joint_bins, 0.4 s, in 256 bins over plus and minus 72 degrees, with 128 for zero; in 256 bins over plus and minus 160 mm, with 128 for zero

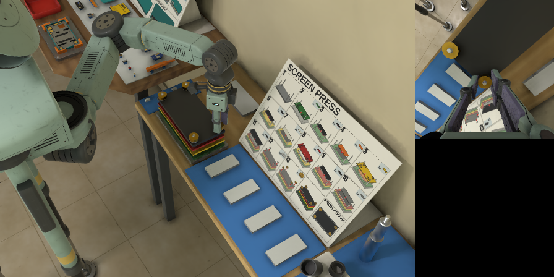R joints -53 97 75 120 76 100 156, 628 -50 103, 0 0 -100, 70 72 0, 25. Torso joints 530. Camera 154 -799 1099, 32 55 -77, 86 -51 -1

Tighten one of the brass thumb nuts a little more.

128 128 128 128 128 128 128 77 128
